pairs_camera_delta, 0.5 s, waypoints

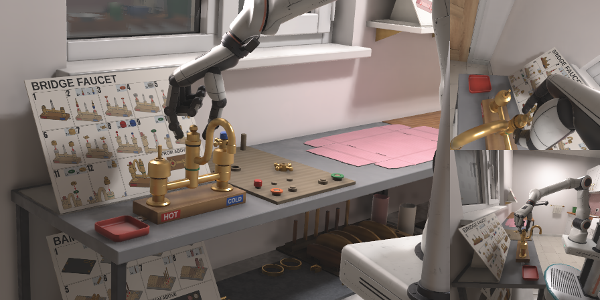R -69 -41 1619, -5 97 25, -100 -6 4, 22, tips 21 37 176, 22 97 178, 9 62 105, -14 57 94, -31 55 85. Base. Camera 559, 4 -96 -26

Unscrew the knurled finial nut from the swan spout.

position x=+0 y=+0 z=+0 rotation rx=+0.0 ry=-0.5 rz=-0.2 grip=-10 thumb thumb_x=+1 thumb_y=+7 thumb_z=+0 index index_x=+0 index_y=-7 index_z=+0 middle middle_x=+0 middle_y=+0 middle_z=+0 ring ring_x=+0 ring_y=+0 ring_z=-1 little little_x=+0 little_y=+0 little_z=+0 | base forward=+0 left=+0 turn_left=+0.0
